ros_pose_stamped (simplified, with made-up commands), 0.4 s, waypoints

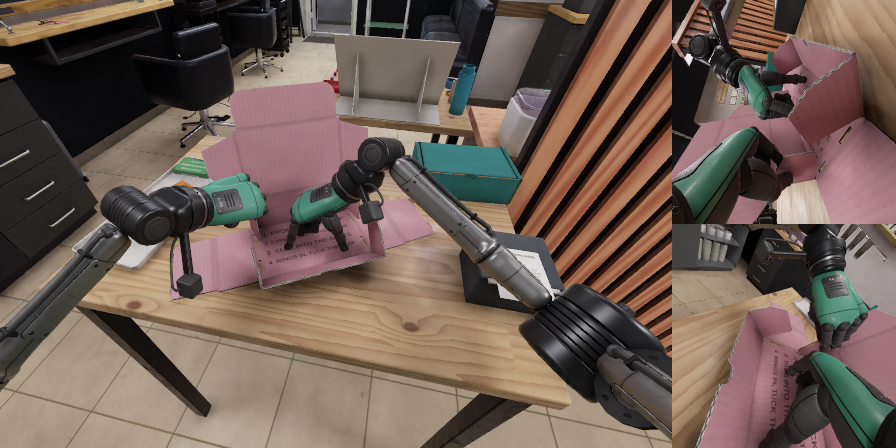R 541 -13 14, 2 1 -100, 13 99 2, 67, tips 14 -11 123, 15 96 126, 6 45 63, -10 43 56, -22 42 51. L 591 103 58, 68 7 -73, -25 96 -14, 0, tips 14 -41 123, 17 -52 125, 6 -45 63, -10 -43 56, -22 -42 51. Base. Head -6 34. Camera 160 -9 435, 72 -9 -69, -10 -99 2
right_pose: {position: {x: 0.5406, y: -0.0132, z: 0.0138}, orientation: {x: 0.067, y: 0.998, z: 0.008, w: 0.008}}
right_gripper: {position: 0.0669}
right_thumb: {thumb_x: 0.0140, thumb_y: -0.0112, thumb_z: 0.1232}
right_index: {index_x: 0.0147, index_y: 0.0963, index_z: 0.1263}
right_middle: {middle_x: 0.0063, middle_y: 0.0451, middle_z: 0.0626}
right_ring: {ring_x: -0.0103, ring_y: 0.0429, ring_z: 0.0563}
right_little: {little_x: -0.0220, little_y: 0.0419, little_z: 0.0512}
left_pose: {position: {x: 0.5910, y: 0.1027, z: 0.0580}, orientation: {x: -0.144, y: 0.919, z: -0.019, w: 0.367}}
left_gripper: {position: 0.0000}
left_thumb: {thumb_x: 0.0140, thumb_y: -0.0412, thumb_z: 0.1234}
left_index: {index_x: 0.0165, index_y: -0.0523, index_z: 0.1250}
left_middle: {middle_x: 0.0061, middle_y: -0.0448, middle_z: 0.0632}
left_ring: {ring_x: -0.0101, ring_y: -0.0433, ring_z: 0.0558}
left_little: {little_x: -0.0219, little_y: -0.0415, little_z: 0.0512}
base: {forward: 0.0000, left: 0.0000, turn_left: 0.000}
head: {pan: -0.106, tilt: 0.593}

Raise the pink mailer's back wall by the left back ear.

right_pose: {position: {x: 0.5410, y: -0.0166, z: -0.0080}, orientation: {x: 0.069, y: 0.998, z: -0.001, w: 0.001}}
right_gripper: {position: 0.0514}
right_thumb: {thumb_x: 0.0150, thumb_y: 0.0015, thumb_z: 0.1265}
right_index: {index_x: 0.0147, index_y: 0.0923, index_z: 0.1272}
right_middle: {middle_x: 0.0063, middle_y: 0.0451, middle_z: 0.0648}
right_ring: {ring_x: -0.0103, ring_y: 0.0429, ring_z: 0.0573}
right_little: {little_x: -0.0210, little_y: 0.0409, little_z: 0.0523}
left_pose: {position: {x: 0.5863, y: 0.0982, z: 0.0488}, orientation: {x: -0.140, y: 0.919, z: -0.018, w: 0.368}}
left_thumb: {thumb_x: 0.0192, thumb_y: -0.0725, thumb_z: 0.1063}
left_index: {index_x: 0.0236, index_y: -0.0212, index_z: 0.1070}
left_middle: {middle_x: 0.0061, middle_y: -0.0448, middle_z: 0.0629}
left_ring: {ring_x: -0.0103, ring_y: -0.0436, ring_z: 0.0555}
left_little: {little_x: -0.0212, little_y: -0.0407, little_z: 0.0521}
base: {forward: -0.0001, left: 0.0000, turn_left: 0.000}
